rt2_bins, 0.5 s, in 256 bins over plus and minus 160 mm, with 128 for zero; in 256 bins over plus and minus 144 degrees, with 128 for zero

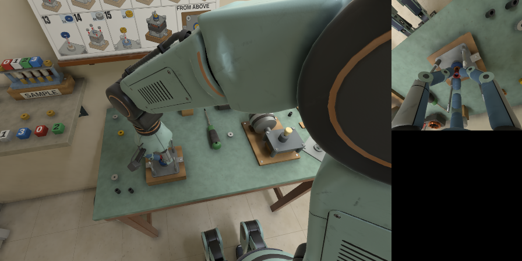R 327 245 83, -1 -6 -100, 87 49 -4, 12, tips 0 -14 146, 12 7 146, -12 7 146. Base. Camera 55 196 571, 57 -12 -81, -20 -98 0

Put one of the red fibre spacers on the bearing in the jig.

0 129 128 121 128 128 128 255 128 128 129 127 129 128 128 128 128 128 128 128
